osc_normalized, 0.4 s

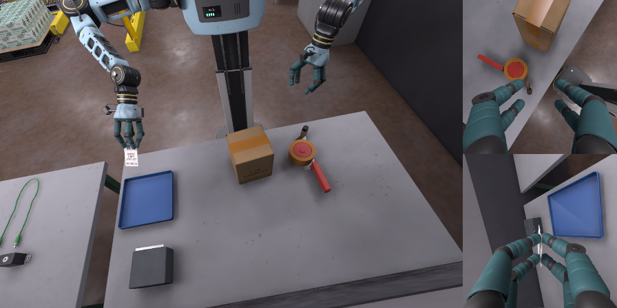R 584 -336 275, 75 -10 -65, -65 8 -76, 0, tips 19 -5 129, 19 8 132, -19 7 131, -19 -6 131. L 389 267 292, 22 -28 -93, -76 -65 2, 47, tips 19 32 131, 19 -32 131, -19 -33 132, -19 32 131. Base. Camera 981 70 817, -52 -9 -85, 0 99 -11

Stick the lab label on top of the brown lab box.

[-0.069, 0.579, -0.008, -0.001, 0.030, 0.143, 1.00, 0.000, 0.000, 0.000, 0.000, 0.000, 0.000, 0.000, 0.000, 0.000, 0.000, 0.000, 0.000, 0.411, -0.091, -0.060, 0.057, 0.200, 0.654, 0.69, 0.000, -0.071, -0.002, 0.000, 0.070, -0.005, 0.000, 0.074, -0.005, 0.000, -0.071, -0.005, 0.000, 0.000, 0.000]
